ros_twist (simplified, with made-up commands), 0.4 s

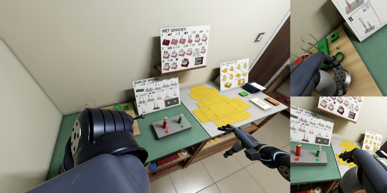R 522 110 279, -8 36 -93, 62 75 23, 96, tips 15 -12 123, 21 106 124, 4 106 125, -13 107 122, -28 104 102. L 214 558 41, 0 -1 -100, -14 -99 1, 38, tips 15 -19 124, 24 -72 125, 6 -72 125, -10 -40 66, -21 -39 59. Base. Head 61 42. Camera 90 74 770, 36 65 -67, 88 -48 0

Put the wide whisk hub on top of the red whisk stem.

right_twist: {linear: {x: 0.000, y: 0.000, z: 0.000}, angular: {x: 0.00, y: 0.00, z: 0.00}}
right_gripper: {position: 0.096}
right_thumb: {thumb_x: 0.000, thumb_y: 0.000, thumb_z: 0.000}
right_index: {index_x: 0.000, index_y: 0.000, index_z: 0.000}
right_middle: {middle_x: 0.000, middle_y: 0.000, middle_z: 0.000}
right_ring: {ring_x: 0.000, ring_y: 0.000, ring_z: 0.000}
right_little: {little_x: 0.000, little_y: 0.000, little_z: 0.000}
left_twist: {linear: {x: 0.000, y: 0.000, z: 0.000}, angular: {x: 0.00, y: 0.00, z: 0.00}}
left_gripper: {position: 0.021}
left_thumb: {thumb_x: 0.001, thumb_y: -0.021, thumb_z: -0.004}
left_index: {index_x: -0.002, index_y: 0.007, index_z: -0.001}
left_middle: {middle_x: 0.000, middle_y: 0.008, middle_z: -0.003}
left_ring: {ring_x: 0.000, ring_y: -0.001, ring_z: -0.005}
left_little: {little_x: -0.001, little_y: 0.000, little_z: -0.004}
cmd_vel: {linear: {x: 0.000, y: 0.000}, angular: {z: 0.000}}
head: {pan: 0.00, tilt: 0.00}
